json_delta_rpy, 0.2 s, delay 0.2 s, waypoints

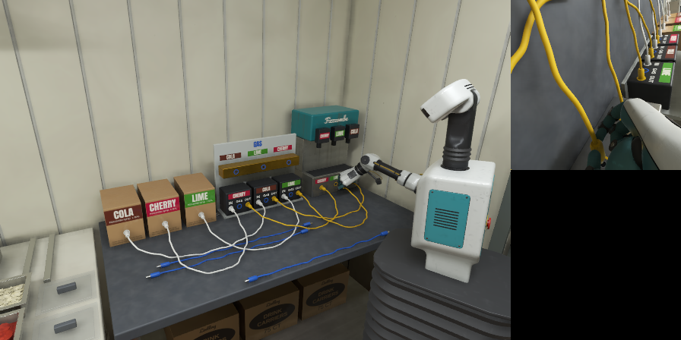R 543 -572 48, 52 -43 -74, 43 88 -21, 4, tips 17 33 106, 18 60 108, 6 45 63, -10 43 56, -22 42 51. Base. Camera -49 999 753, 56 -75 -35, -80 -60 0

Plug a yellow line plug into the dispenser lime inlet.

{"arm": {"position": {"x": 0.6, "y": 0.5, "z": -1.5}, "rotation": {"roll": 0.3, "pitch": 0.0, "yaw": 0.6}, "grip": 0.00, "thumb": {"thumb_x": 0.6, "thumb_y": 5.5, "thumb_z": -2.5}, "index": {"index_x": 1.4, "index_y": -7.1, "index_z": -4.0}, "middle": {"middle_x": 0.0, "middle_y": 0.0, "middle_z": -0.5}, "ring": {"ring_x": -0.1, "ring_y": 0.2, "ring_z": -0.2}, "little": {"little_x": 0.6, "little_y": -0.8, "little_z": 0.8}}, "base": {"forward": -0.2, "left": -0.2, "turn_left": 0.0}}
